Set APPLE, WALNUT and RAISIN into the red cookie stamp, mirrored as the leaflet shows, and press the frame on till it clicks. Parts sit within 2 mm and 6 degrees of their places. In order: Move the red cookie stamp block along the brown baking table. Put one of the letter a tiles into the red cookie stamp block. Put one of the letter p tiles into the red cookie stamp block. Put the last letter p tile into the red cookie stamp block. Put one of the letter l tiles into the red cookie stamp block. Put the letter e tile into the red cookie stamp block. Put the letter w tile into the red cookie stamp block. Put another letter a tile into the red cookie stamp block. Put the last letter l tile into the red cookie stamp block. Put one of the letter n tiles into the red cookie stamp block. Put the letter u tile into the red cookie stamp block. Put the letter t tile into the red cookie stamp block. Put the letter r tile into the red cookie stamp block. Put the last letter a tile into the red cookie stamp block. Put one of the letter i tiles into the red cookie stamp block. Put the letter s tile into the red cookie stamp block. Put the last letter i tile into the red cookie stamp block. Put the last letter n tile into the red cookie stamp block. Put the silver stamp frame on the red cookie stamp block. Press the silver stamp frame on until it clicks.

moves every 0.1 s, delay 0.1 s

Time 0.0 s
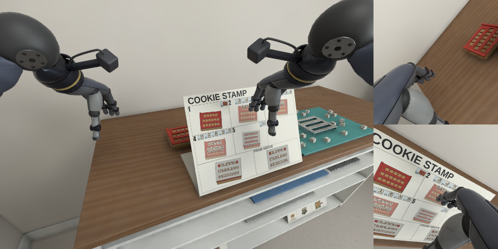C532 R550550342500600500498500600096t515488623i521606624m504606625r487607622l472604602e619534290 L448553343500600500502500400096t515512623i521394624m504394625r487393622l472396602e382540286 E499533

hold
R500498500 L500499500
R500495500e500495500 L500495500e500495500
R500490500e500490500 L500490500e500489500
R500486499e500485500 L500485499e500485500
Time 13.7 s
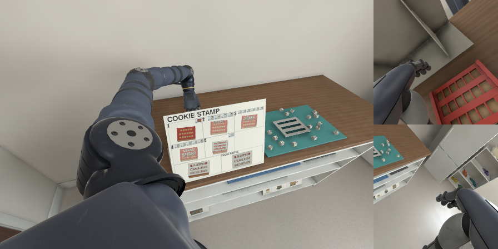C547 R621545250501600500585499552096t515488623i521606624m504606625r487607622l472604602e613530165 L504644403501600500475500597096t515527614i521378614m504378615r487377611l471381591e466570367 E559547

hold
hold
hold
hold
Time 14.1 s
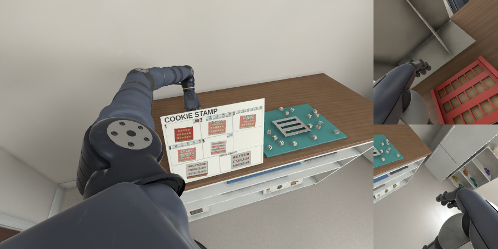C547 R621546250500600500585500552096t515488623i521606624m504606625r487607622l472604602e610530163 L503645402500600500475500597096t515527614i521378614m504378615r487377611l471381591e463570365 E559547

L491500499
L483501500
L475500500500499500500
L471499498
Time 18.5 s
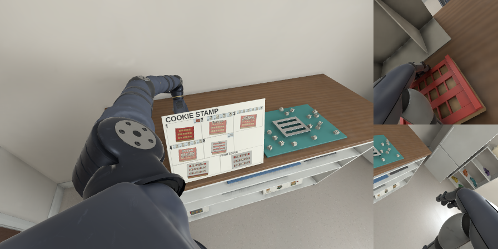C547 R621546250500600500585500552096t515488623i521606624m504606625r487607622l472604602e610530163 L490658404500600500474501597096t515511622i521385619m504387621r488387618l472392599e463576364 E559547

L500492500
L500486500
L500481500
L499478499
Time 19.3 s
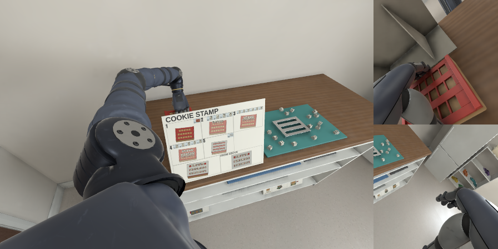C547 R621546250500600500585500552096t515488623i521606624m504606625r487607622l472604602e610530163 L489646404500600500474500597096t515511622i521385618m504387621r488387618l472392599e456570364 E559547

L483480509
L474482515500498500500
L466487518500495500500
L460493513500490500500
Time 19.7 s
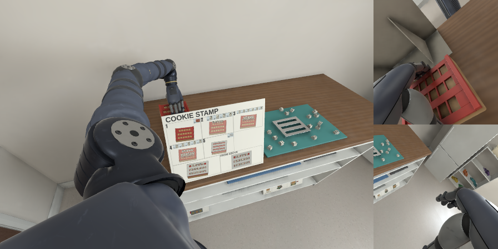C547 R621546250500600500585500552096t515488623i521606624m504606625r487607622l472604602e610530163 L480639409500600500472500596096t515510622i521385618m504387621r488387618l472392599e454567364 E559547

L458497506500486500500
L461498501500486500500
L468498497501488500500
L477498496501491500500
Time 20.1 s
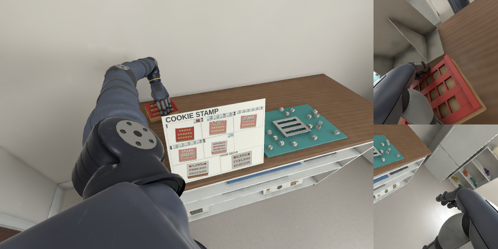C547 R621546250500600500585500552096t515488623i521606624m504606625r487607622l472604602e611530163 L463638411500600500454500589096t515510622i521385618m504387621r488387618l472392599e450566362 E559547

L486497497500494500500
L493498498
L497499499500499500500
L498499499
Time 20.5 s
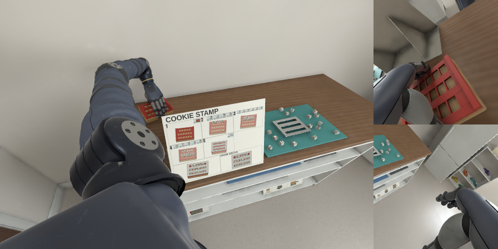C547 R621546250500600500585500552096t515488623i521606624m504606625r487607622l472604602e610530163 L457638410500600500447500585096t515510622i521385618m504387621r488387618l472392599e444564361 E559547

L499498499
hold
hold
Lt500491502m500505502r499501501
hold
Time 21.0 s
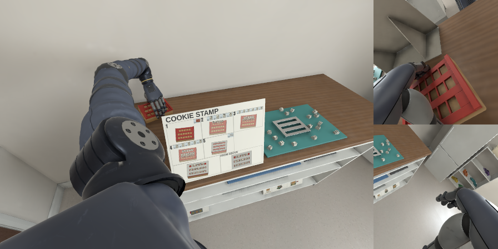C547 R621546250500600500585500552096t515488623i521606624m504606625r487607622l472604602e611530163 L457638410500600500447500585096t515510622i521385618m504387621r488387618l472392599e444564361 E559547

hold
R500500499 Li501502501r500503501
L501497499
hold
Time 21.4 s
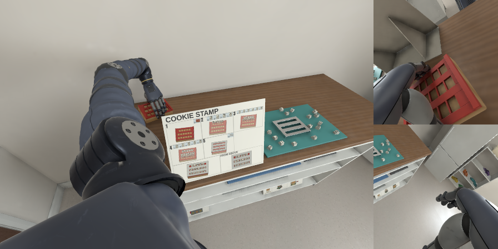C547 R621546250500600500585500552096t515488623i521606624m504606625r487607622l472604602e610530163 L457638410500600500447500585096t515511622i521385618m504387622r487387618l472392599e444564361 E559547

L500498499
hold
B500500495
B500500482
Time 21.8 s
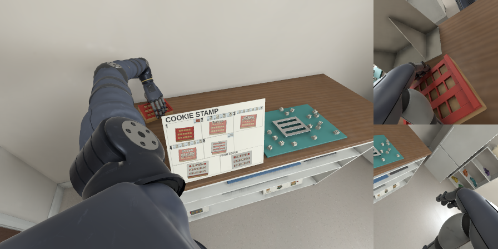C547 R621546250500600500585500552096t515488623i521606624m504606625r487607622l472604602e611530163 L457638410500600500447500585096t515511622i521385618m504387622r488387618l472392599e444563361 E559547

L501498500t498491502i500503501 B500500464
R502500497 L503497499 B500500449
R503501496 L504497498 B500500441
B500500440
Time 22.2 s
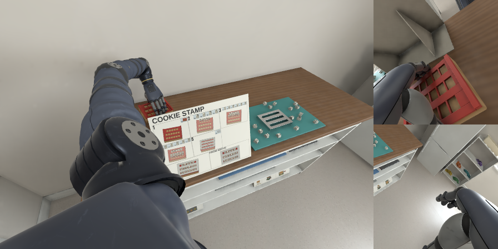C547 R621546250500600500585500552096t515488623i521606624m504606625r487607622l472604602e612530166 L457638410501600500447500585096t515511622i521386618m504387622r488387618l472392599e441564359 E559547

B500500446
R498499499 B500500458
B500500475
R498499501 L498499500
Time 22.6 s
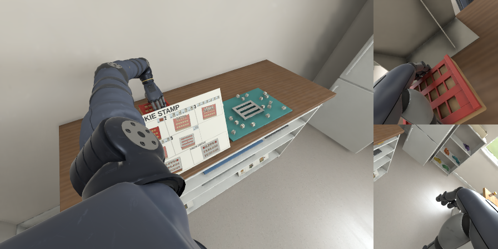C547 R621546250500600500585500552096t515488623i521606624m504606625r487607622l472604602e611530164 L457638410500600500447500585096t515511622i521386618m504387622r488387618l472392599e443564361 E559547

R499500502 L497499500
hold
hold
hold
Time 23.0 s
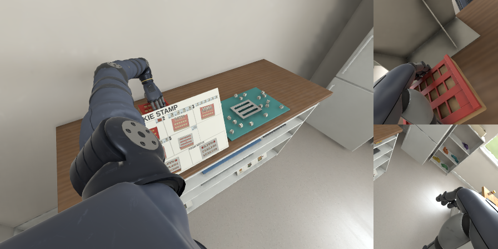C547 R621546250500600500585500552096t515488623i521606624m504606625r487607622l472604602e611530163 L457638410500600500447500585096t515511622i521386618m504387622r488387618l472392599e444564360 E559547

hold
B501500500
B507500500
B516500500
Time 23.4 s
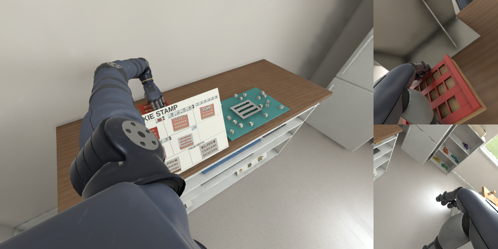C547 R621546250500600500585500552096t515488623i521606624m504606625r487607622l472604602e610530163 L457638410500600500447500585096t515511622i521386618m504387622r488387618l472392599e444564361 E559547

B526500500
B535500500
B543500500
B550500500
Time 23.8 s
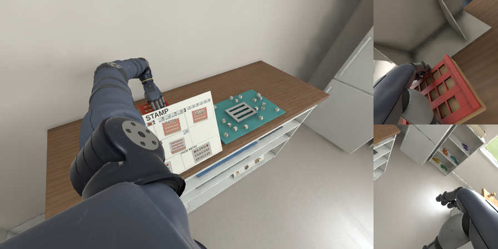C547 R621546250500600500585500552096t515488623i521606624m504606625r487607622l472604602e609530162 L457638410500600500447500585096t515511622i521386618m504387622r488387618l472392599e442564360 E559547

B555500500
B560500501
B564500501
B566500500
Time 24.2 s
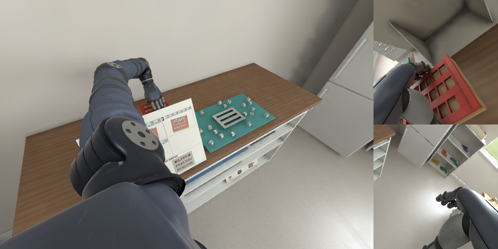C547 R621546250500600500585500552096t515488623i521606624m504606625r487607622l472604602e608530162 L457638410500600500447500585096t515511622i521386618m504387622r488387618l472392599e442564359 E559547

B567500500
B567500501
B565500501
B561500500
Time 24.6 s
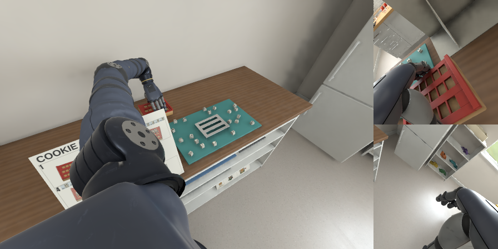C547 R621546250500600500585500552096t515488623i521606624m504606625r487607622l472604602e607530161 L457638410500600500447500585096t515511622i521386618m504387622r488387618l472392599e441564359 E559547

B556500500
B550500500
B544500501
Lt500490502m499504500r501502501 B536500501
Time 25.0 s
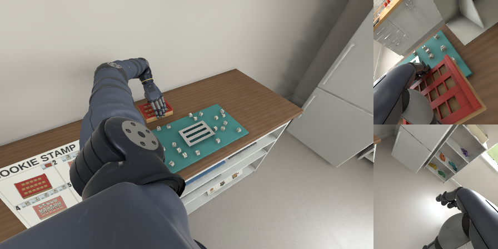C547 R621546250500600500585500552096t515488623i521606624m504606625r487607622l472604602e608530162 L457638410500600500447500585096t515511622i521386618m504387622r488387618l472392599e441564359 E559547

B527500500
B518500500
B509500500
Lm500505501r501504501
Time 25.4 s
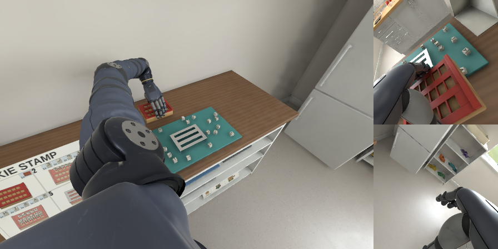C547 R621546250500600500585500552096t515488623i521606624m504606625r487607622l472604602e609530162 L456638410500600500447500585096t515510622i521385618m503387621r488387618l472392599e443564360 E559547

hold
hold
hold
Lt498490502r501502501
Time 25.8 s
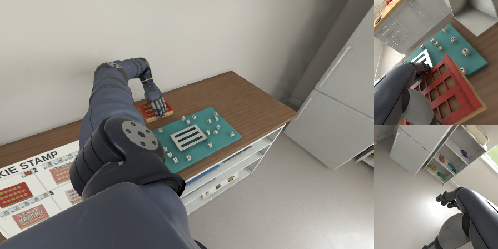C547 R621546250500600500585500552096t515488623i521606624m504606625r487607622l472604602e611530163 L457638410500600500447500585096t515510622i521385618m504387622r488388618l472392599e444564361 E559547

hold
hold
hold
B501500500
